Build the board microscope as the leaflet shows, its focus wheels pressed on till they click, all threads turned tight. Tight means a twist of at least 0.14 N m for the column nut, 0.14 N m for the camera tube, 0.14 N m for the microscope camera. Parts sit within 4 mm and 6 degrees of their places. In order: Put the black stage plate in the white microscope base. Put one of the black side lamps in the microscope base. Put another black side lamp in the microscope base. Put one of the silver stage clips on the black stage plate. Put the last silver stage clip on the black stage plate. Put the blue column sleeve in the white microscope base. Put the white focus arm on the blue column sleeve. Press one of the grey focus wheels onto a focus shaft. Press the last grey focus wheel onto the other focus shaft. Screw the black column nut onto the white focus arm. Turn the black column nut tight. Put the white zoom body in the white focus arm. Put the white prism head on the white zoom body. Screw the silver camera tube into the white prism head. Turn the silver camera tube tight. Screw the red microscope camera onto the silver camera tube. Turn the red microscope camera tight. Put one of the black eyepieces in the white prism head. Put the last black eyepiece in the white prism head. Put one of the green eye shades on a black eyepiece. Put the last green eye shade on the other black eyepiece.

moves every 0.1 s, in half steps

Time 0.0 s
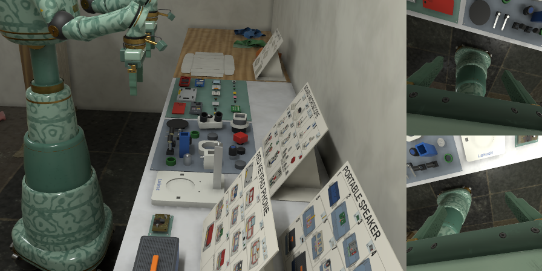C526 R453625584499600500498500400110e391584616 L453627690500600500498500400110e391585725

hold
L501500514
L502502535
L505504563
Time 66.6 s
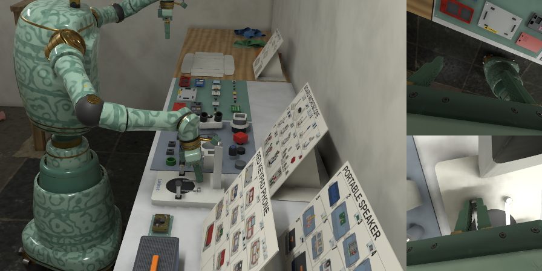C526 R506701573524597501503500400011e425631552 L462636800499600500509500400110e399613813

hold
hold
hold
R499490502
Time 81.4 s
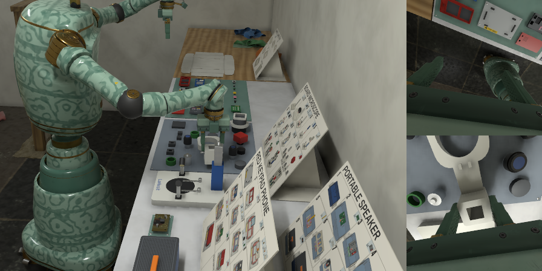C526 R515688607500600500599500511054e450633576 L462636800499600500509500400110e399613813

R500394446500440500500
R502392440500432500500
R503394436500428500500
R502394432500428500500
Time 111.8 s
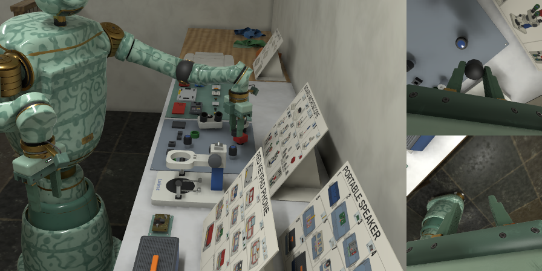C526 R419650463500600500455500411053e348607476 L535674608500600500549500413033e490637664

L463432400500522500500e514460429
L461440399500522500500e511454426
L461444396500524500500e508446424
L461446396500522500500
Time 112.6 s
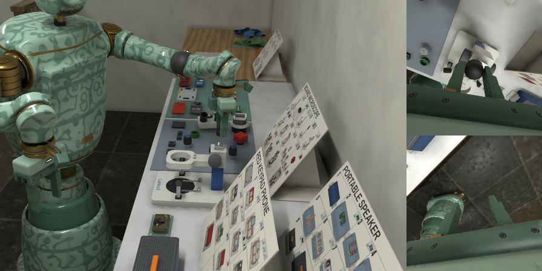C526 R418650463500600500455500411053e348607476 L520655567499600501522501403033e489618630

L487514469498502499500
L496514486
hold
hold
L499498502
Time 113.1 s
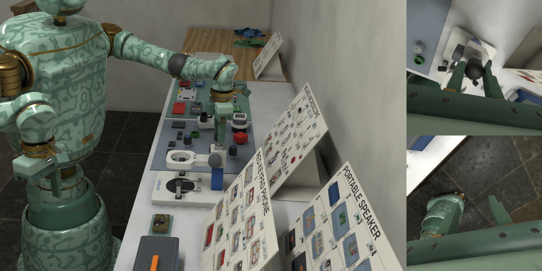C526 R418650463500600500455500411053e348607476 L519657564499600500522500402033e487619627

hold
L499504502
L499506502
L499508502
L499506502
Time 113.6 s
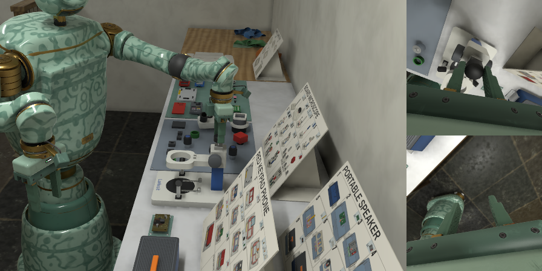C526 R418650463500600500455500411053e348607476 L519658564499600500522500402033e487620627

L499506502
L500504500
L500506500
L500508500
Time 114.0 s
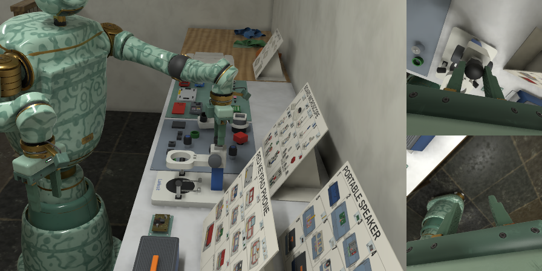C526 R418650463500600500455500411053e348607476 L519660564499600500522501402033e487621627

L499506502
L499502502
L499500502
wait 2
L499500502500548500500e495512491
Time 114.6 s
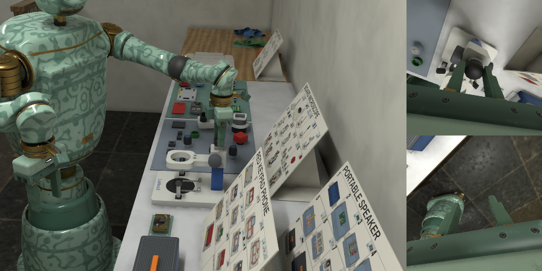C526 R418650463500600500455500411053e348607476 L519661564499600500522500402033e487621627

L499500502500596500500
L499500502500612500500
L499500502500612500500
L499500502500614500500
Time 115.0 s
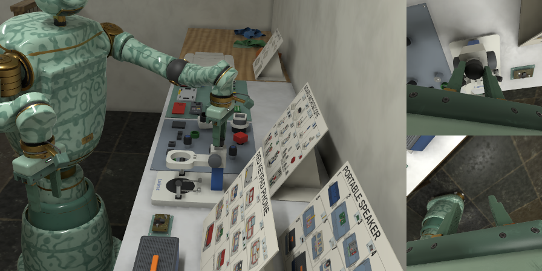C526 R418650463500600500455500411053e348607476 L519661564500600500448500415033e485624625

L499500502500614500500
L499500502500614500500
L499500502501614498500
L499500502501614498500
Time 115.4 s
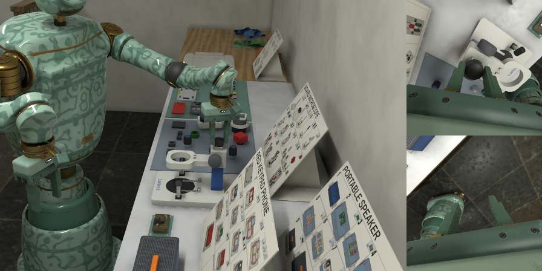C526 R418650463500600500455500411053e348607476 L519661564500600500401500484033e484626624

L499500502500614500500
L499500502500614500500
L499500502501614498500
L499500502500614500500
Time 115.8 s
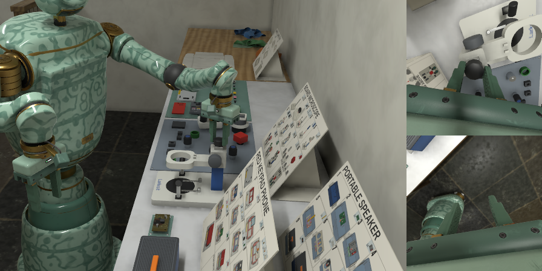C526 R418650463500600500455500411053e348607476 L519661564500600500417500556033e483628623

L500500500500614500500e503496503
L500500500500614500500
L499500502500614500500
L500500500500614500500e500500503
